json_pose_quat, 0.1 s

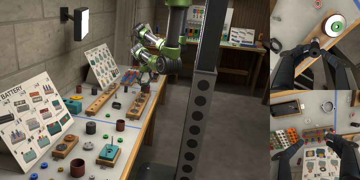R 364 -421 209, 0 0 -100, 5 100 0, 60, tips 0 -39 145, 12 38 147, -12 38 147. L 239 -75 117, 3 1 -100, -79 -61 -3, 23, tips 0 21 145, 12 -19 146, -12 -19 146. Base. Camera -20 1389 648, 20 -91 -36, -97 -24 8
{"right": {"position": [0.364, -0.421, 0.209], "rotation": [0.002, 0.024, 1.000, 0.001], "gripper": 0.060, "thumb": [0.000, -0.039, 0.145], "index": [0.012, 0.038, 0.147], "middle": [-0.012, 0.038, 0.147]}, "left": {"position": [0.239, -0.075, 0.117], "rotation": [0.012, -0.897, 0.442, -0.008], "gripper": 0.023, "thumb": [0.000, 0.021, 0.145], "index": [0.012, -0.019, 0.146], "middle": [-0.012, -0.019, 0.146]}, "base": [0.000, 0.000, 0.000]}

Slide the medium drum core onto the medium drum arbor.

{"right": {"rotation": [0.003, 0.024, 1.000, 0.000], "thumb": [0.000, -0.039, 0.146]}, "left": {"position": [0.239, -0.075, 0.089], "rotation": [0.011, -0.897, 0.442, -0.009], "gripper": 0.008, "thumb": [0.000, 0.009, 0.142], "index": [0.012, -0.010, 0.142], "middle": [-0.012, -0.007, 0.143]}}
